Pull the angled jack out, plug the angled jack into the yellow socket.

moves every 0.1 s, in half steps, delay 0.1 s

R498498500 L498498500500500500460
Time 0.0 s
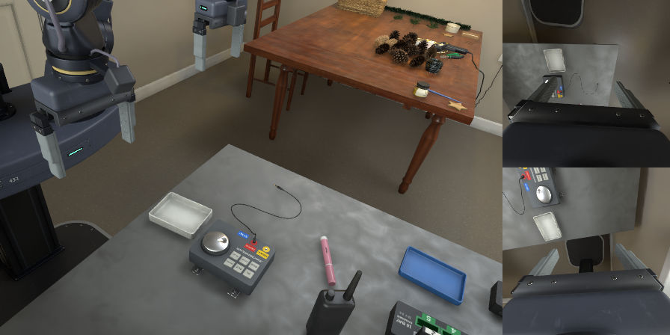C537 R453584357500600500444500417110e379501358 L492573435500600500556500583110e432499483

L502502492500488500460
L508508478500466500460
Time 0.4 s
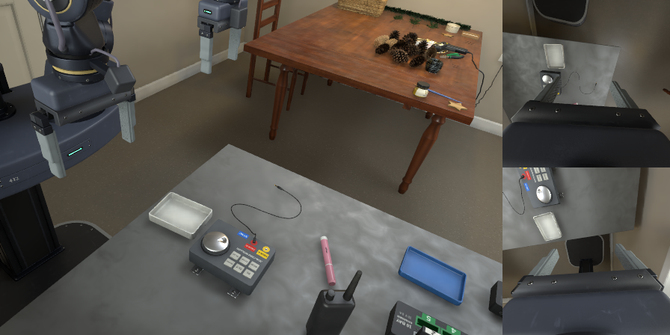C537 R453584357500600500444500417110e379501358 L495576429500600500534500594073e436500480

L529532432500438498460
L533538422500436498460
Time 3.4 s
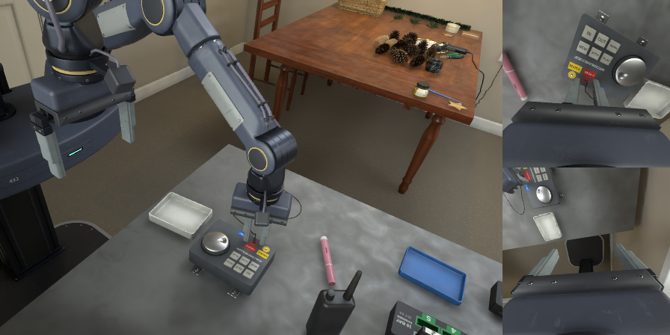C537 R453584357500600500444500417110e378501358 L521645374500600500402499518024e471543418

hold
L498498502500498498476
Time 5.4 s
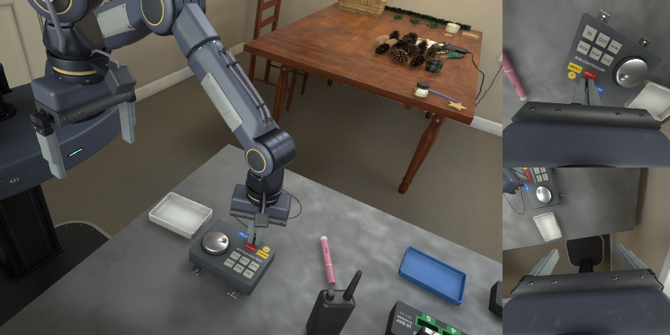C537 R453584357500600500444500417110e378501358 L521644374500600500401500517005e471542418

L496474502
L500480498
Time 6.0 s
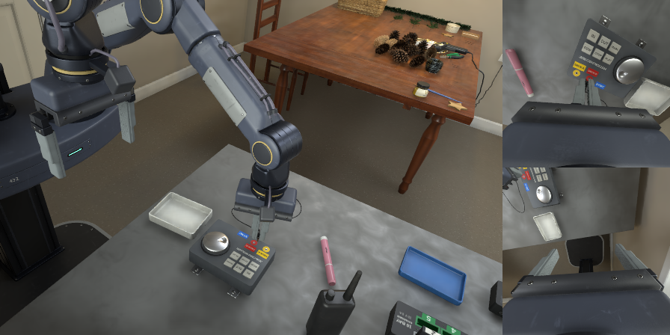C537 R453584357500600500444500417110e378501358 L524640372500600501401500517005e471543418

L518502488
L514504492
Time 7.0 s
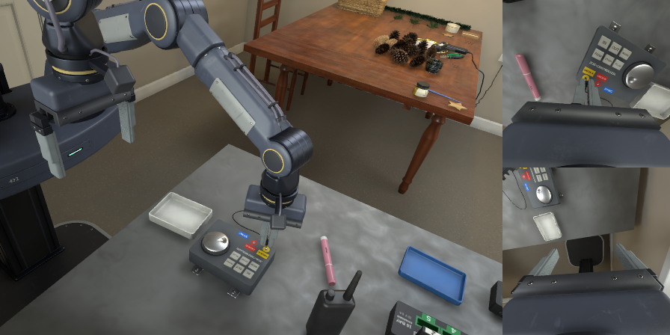C537 R453584357500600500444500417110e378501358 L527642371500600500401500517005e473549416

hold
L498498502
L498500502
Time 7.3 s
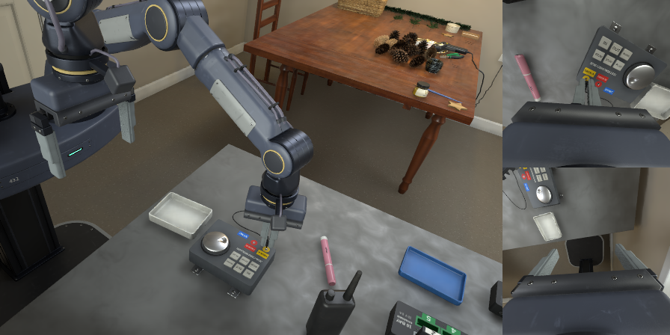C537 R453584357500600500444500417110e378501358 L527642371500600500401500517005e473549416

L498504502
L498506502
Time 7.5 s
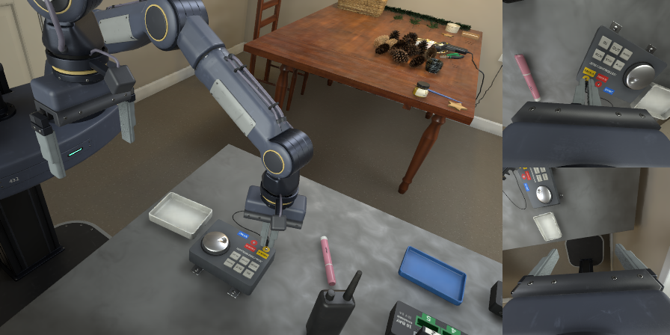C537 R453584357500600500444500417110e378501358 L527642371500600500401500517005e473549416

L498508502
L498508500
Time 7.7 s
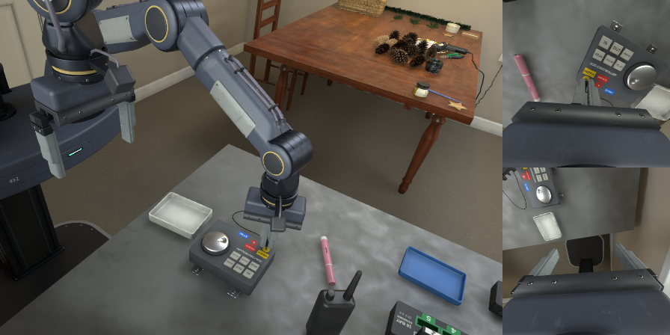C537 R453584357500600500444500417110e378501358 L527643371500600500401500517005e473549416

L498512500
L498514500
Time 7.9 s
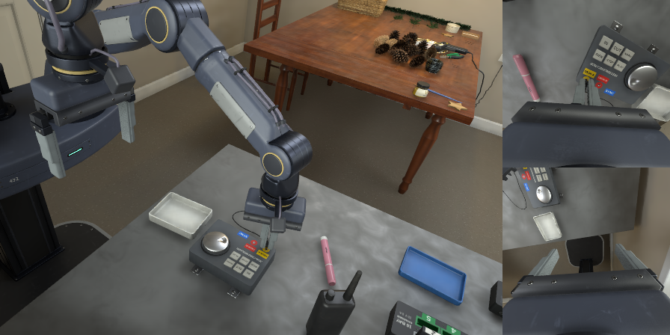C537 R453584357500600500444500417110e378501358 L527644371500600501401500517005e473550416

L498514500
L498516502
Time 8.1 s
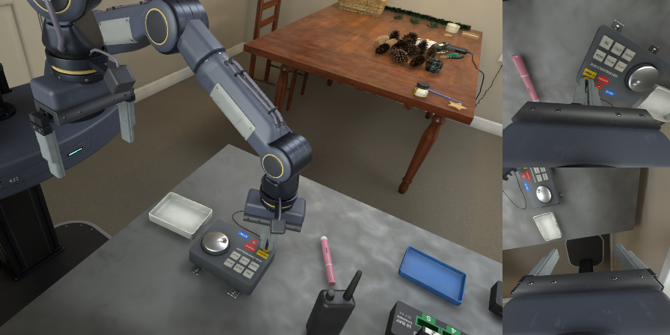C537 R453584357500600500444500417110e379501358 L527644371500600500401500517005e473550416

hold
hold
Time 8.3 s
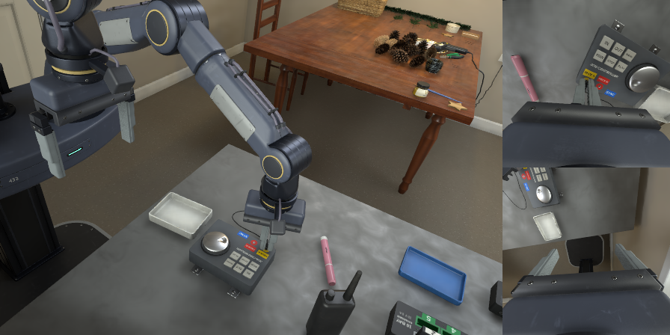C537 R453584357500600500444500417110e379501358 L527645371500600500401500517005e473551416

hold
L498502500
L498498500
L498496500
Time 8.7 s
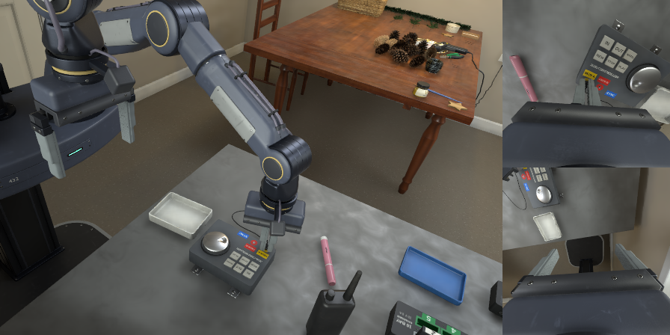C537 R453584357500600500444500417110e379501358 L527645371500600501401500517005e473551415

hold
L498494500
hold
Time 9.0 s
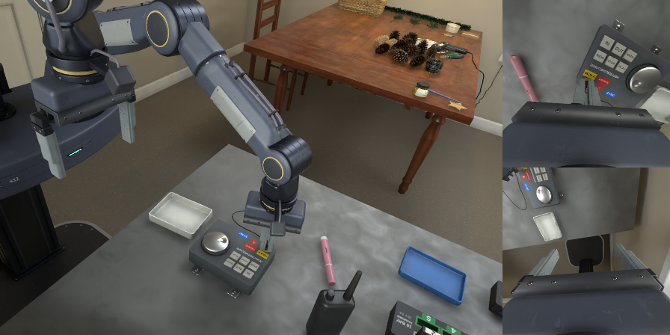C537 R453584357500600500444500417110e378501358 L527645371500600501401500517005e473551415

hold
L498496500
L498498500498502500525
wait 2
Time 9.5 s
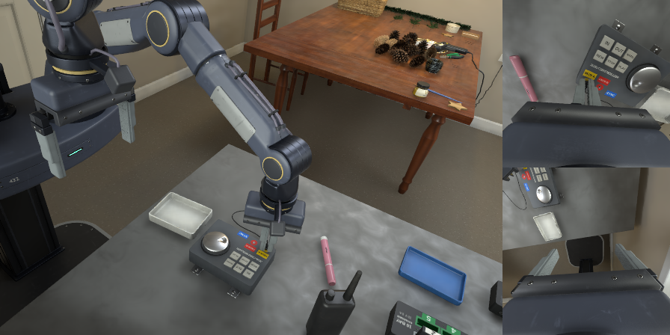C537 R453584357500600500444500417110e378501358 L527645371500600500402500517005e473551416

L498498502
hold
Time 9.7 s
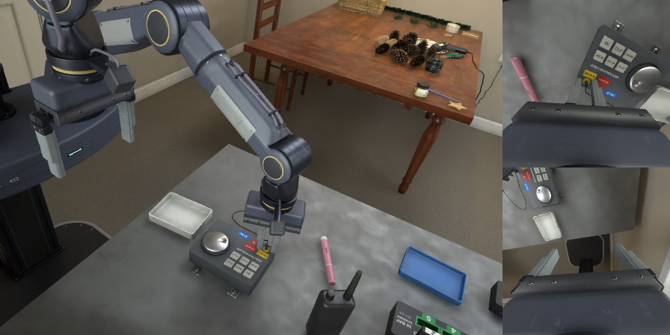C537 R453584357500600500444500417110e378501358 L527645371500600500402500518030e473550416

hold
L498496502
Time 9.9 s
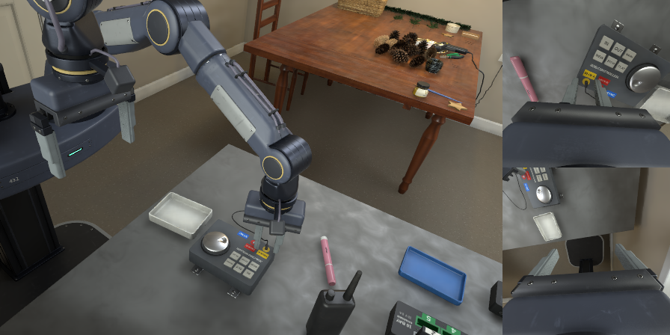C537 R453584357500600500444500417110e378501358 L527645371500600500402500517030e473550416

L498484502
L496470502500500500530
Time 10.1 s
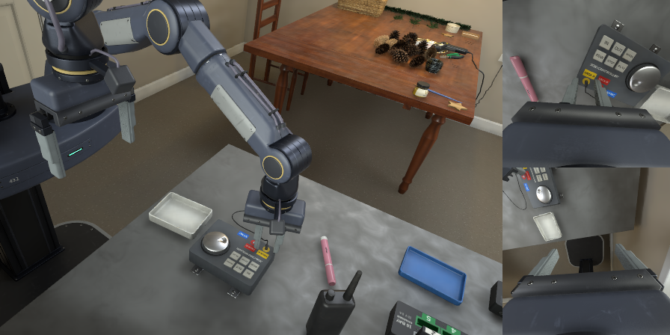C537 R453584357500600500444500417110e378501358 L527643371500600500402500517030e473550416

L492446506
L486430512
